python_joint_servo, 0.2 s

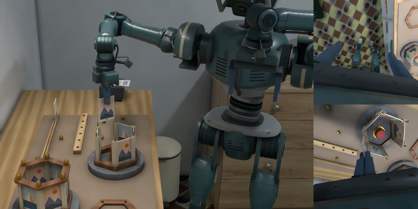R joints 42 100 -37 121 -81 91 59, 316 -430 244, 1 0 -100, 57 82 0, 1. L joints 132 20 -112 73 -51 97 -133, 486 113 439, 0 0 -100, 0 -100 0, 110. Torso joints 476. Base. Camera 1663 298 934, -84 -33 -42, -38 93 2
right.servo_j([0.741, 1.744, -0.645, 2.109, -1.413, 1.589, 1.034])
right.gripper.move(0.001)
left.servo_j([2.311, 0.357, -1.952, 1.274, -0.895, 1.701, -2.314])
left.gripper.move(0.110)
torso.move(0.476)
base.move(0.000, 0.000, 0.000)

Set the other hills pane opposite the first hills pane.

right.servo_j([0.729, 1.747, -0.668, 2.111, -1.422, 1.557, 1.031])
right.gripper.move(0.000)
left.servo_j([2.311, 0.358, -1.952, 1.275, -0.895, 1.701, -2.314])
